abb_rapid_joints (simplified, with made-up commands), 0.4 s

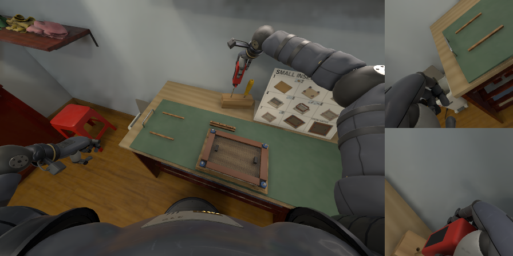R joints 93 32 -94 62 71 -59 40, 743 -240 1072, 0 0 -100, 100 -7 0, 36, tips 17 21 124, 20 71 126, 4 71 125, -13 67 122, -28 67 109. L joints -41 46 42 131 -112 68 170, 335 404 957, 0 -1 -100, -96 30 0, 8, tips 17 -30 107, 18 -63 108, 6 -44 74, -10 -40 66, -21 -39 59. Torso joints 755. Base. Head 0 55. Camera 123 1 1456, 57 0 -82, 0 -100 0
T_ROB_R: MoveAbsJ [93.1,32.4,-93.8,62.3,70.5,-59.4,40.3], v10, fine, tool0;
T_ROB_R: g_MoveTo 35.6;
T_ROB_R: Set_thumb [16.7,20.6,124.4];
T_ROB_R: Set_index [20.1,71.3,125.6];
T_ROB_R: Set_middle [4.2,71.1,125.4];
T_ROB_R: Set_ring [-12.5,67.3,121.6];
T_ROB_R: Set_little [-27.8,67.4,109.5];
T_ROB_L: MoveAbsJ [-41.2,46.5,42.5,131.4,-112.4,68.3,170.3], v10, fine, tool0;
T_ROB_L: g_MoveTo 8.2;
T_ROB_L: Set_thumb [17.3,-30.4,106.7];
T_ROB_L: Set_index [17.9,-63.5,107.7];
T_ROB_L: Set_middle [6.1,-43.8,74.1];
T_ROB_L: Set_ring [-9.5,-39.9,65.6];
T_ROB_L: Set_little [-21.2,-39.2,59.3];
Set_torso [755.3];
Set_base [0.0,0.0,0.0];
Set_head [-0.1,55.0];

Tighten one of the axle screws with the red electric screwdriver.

T_ROB_R: MoveAbsJ [97.2,40.4,-97.2,89.5,62.2,-69.3,65.1], v300, fine, tool0;
T_ROB_R: g_MoveTo 20.8;
T_ROB_R: Set_thumb [18.3,61.5,108.4];
T_ROB_R: Set_index [19.8,47.4,117.7];
T_ROB_R: Set_middle [4.7,58.9,121.3];
T_ROB_R: Set_ring [-11.8,62.5,120.4];
T_ROB_R: Set_little [-27.7,67.2,109.4];
T_ROB_L: MoveAbsJ [-41.2,46.6,42.9,131.5,-112.1,68.5,170.3], v10, fine, tool0;
T_ROB_L: g_MoveTo 7.8;
T_ROB_L: Set_thumb [17.2,-30.5,106.7];
T_ROB_L: Set_index [17.6,-63.4,107.6];
T_ROB_L: Set_middle [6.0,-44.0,74.3];
T_ROB_L: Set_ring [-9.8,-40.2,65.2];
T_ROB_L: Set_little [-21.5,-39.7,58.8];
Set_torso [753.3];
